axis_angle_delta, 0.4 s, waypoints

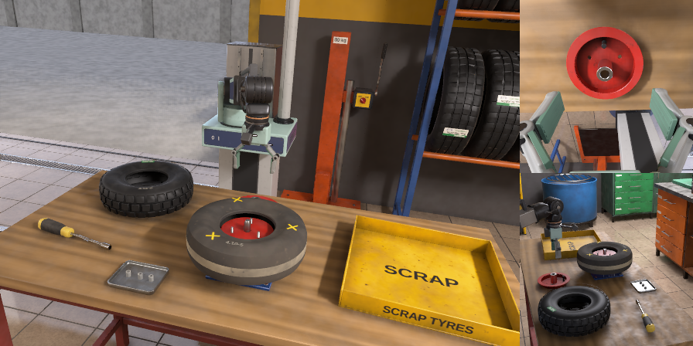R 583 195 150, 0 0 -100, 0 -100 0, 94. Base. Camera 1614 427 586, -90 -19 -39, -23 97 5

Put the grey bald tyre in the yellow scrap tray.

position: 17.5 -3.8 2.2; rotation: -0.24 0.91 0.34 0.2; gripper: 9.6
